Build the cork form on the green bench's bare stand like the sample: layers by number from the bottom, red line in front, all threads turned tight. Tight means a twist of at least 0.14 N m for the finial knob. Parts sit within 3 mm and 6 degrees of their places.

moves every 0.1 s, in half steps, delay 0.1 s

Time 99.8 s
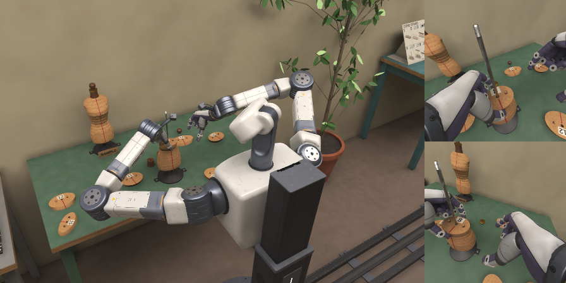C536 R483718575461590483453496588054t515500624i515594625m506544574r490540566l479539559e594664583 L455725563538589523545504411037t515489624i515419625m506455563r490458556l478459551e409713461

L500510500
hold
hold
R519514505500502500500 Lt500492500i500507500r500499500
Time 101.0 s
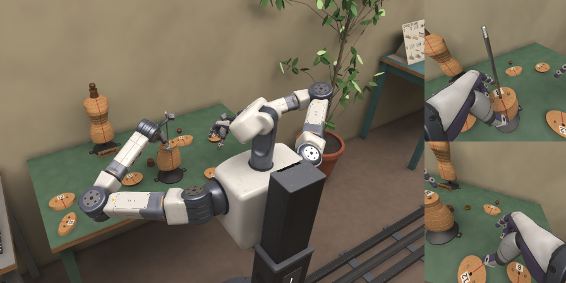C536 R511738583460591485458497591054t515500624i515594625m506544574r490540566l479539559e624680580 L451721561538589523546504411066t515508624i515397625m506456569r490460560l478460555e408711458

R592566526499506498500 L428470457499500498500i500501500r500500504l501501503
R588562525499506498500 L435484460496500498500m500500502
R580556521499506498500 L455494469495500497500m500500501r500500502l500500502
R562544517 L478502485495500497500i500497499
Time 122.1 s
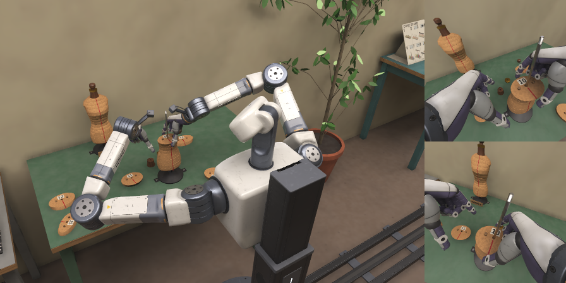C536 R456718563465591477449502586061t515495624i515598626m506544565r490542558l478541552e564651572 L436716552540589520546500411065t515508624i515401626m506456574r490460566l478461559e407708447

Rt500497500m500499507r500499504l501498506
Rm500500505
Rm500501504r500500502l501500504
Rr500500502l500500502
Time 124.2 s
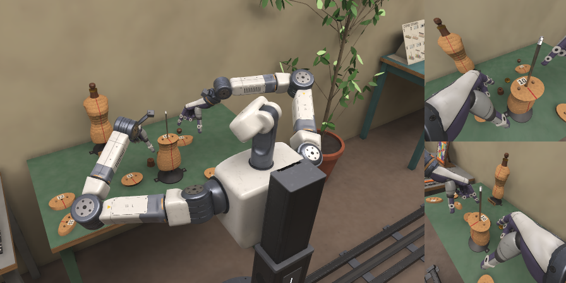C536 R480707569481591463412501548065t515492624i515602625m506544574r490540566l478539560e594666584 L436716552540589520546500411065t515508624i515401626m506456574r490460566l478461559e407708447

R523514497498462501500e510542515
R523518497500462503500
R522522495501460502500
R522526495500460500500
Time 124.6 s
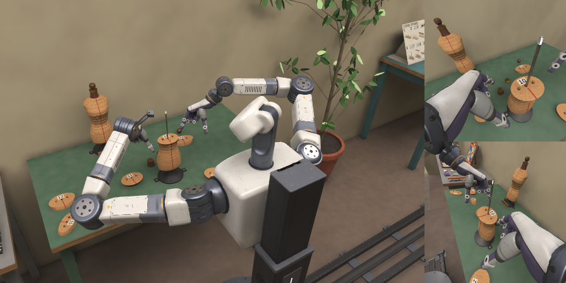C536 R485710568492591459402500519065t515492624i515602625m506544574r490540566l478539560e596675587 L436716552540589520546500411065t515508624i515401626m506456574r490460566l478461559e407708447

R522530495500462500500
R522534495500462500500
R522538495500462500500
R521544494500462500500e488536507
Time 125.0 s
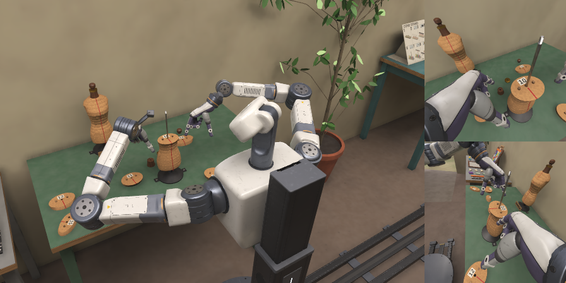C536 R490716567502591458400500495065t515492624i515602625m506544574r490540566l478539560e594683589 L436716552540589520546500411065t515508624i515401626m506456574r490460566l478461559e407708447

R521548494500460500500e487534506
R522550495500460500500e484534505
R522550495498462501500e481536505
R523550494498462501500
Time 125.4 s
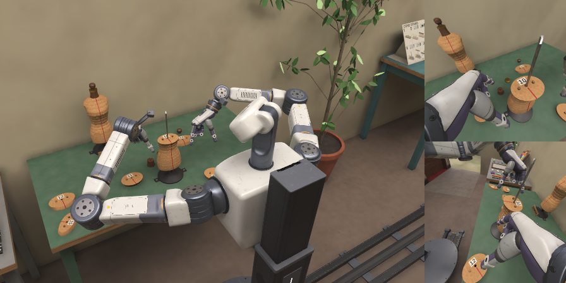C536 R495727566514591460406499465065t515492624i515602625m506544574r490540566l478539560e591690590 L436716552540589520546500411065t515508624i515401626m506456574r490460566l478461559e407708447

R522548493500462500500
R519544495500466500500
R516538495500472500500
R513528497500478500500
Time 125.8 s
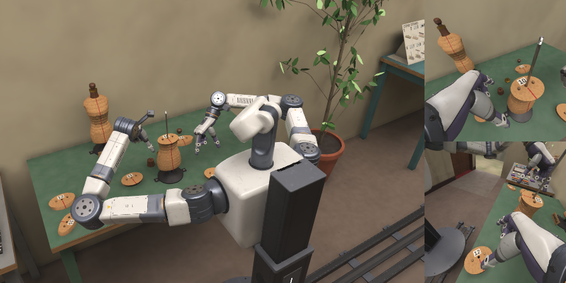C536 R499735565522591464416499446065t515492624i515602625m506544574r490540566l478539560e588697591 L436716552540589520546500411065t515508624i515401626m506456574r490460566l478461559e407708447

R509516498500486500500
R502508499
hold
R500500500
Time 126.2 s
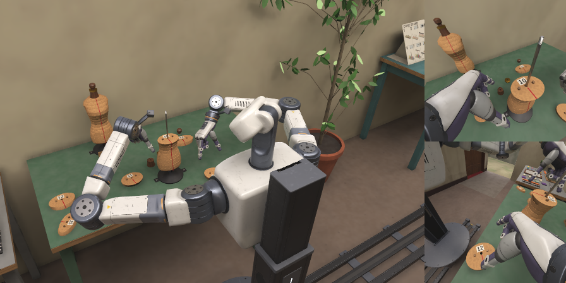C536 R501738564525591466421498439065t515492624i515602625m506544574r490540566l478539560e587698591 L436716552540589520546500411065t515508624i515401626m506456574r490460566l478461559e407708447

hold
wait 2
B500497505
B500487518
B500474536
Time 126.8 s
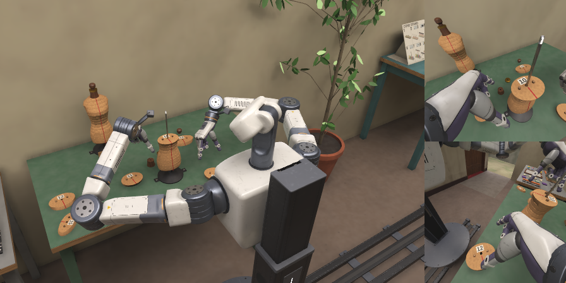C536 R500738564525591466422499438065t515492624i515602625m506544574r490540566l478539560e586698592 L436716550540589521547500412065t515508624i515401626m506456574r490460566l478461559e409708445

B499462551
R505500503500500500500 B497456559
B496456561
B495461555
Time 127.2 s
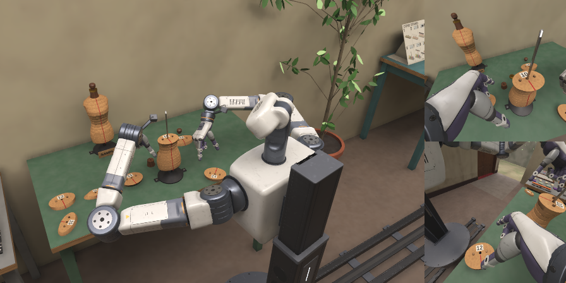C536 R500738564531591471433499426065t515492624i515602625m506544574r490540566l478539560e579698605 L438715539535589528561500421065t515508624i515401626m506456574r490460566l478461559e428708431

B495472540
B497486521
hold
hold
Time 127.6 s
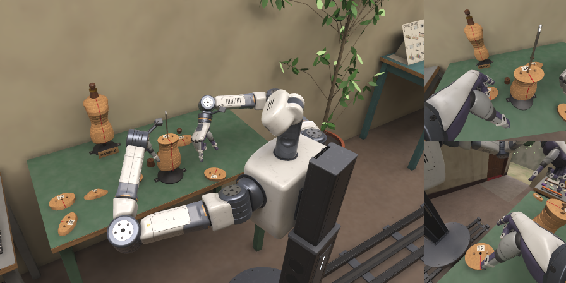C536 R499738563533591473439499421065t515492624i515602625m506544574r490540566l478539560e575698610 L440716533533589530567500426065t515508624i515401626m506456574r490460566l478461559e439708424

hold
hold
hold
hold
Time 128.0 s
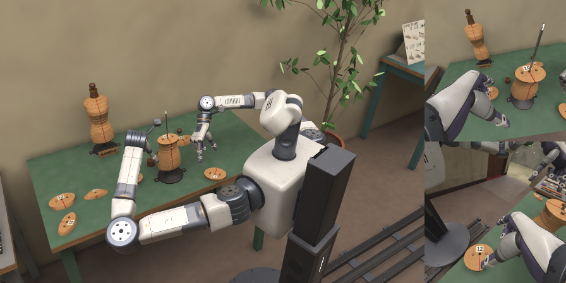C536 R499738563533591473439499421065t515492624i515602625m506544574r490540566l478539560e575698610 L440716533533589530567500426065t515508624i515401626m506456574r490460566l478461559e438708424

hold
L498504501
L489518509
L475536517500502500500
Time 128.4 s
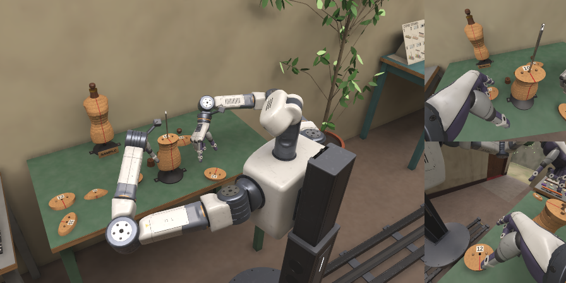C536 R499738563533591473439499421065t515492624i515602625m506544574r490540566l478539560e575698610 L439717534533589530567500426065t515508624i515401626m506456574r490460566l478461559e439708425

L460558527498504501500
L450574534498506501500
L446582538497506500500
L444584539497506500500
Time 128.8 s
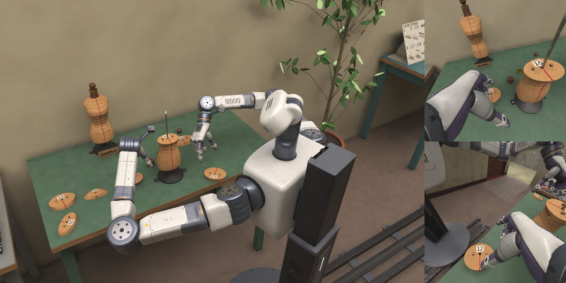C536 R499738563533591473439499421065t515492624i515602625m506544574r490540566l478539560e575698610 L429732541535590527564498423065t515508624i515401626m506456574r490460566l478461559e438714430

L443586537498506501500
L441586539500506503500
L445580536500504503500
L452572533498504501500
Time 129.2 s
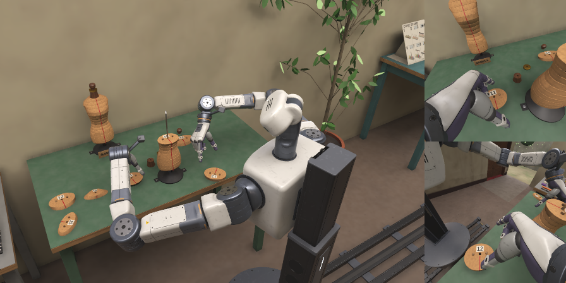C536 R499738563533591473439499421065t515492624i515602625m506544574r490540566l478539560e575698610 L419747548535590525561498420065t515508624i515401626m506456574r490460566l478461560e438720438

L463558527
L474540518500502500500e500508526
L485520510
hold
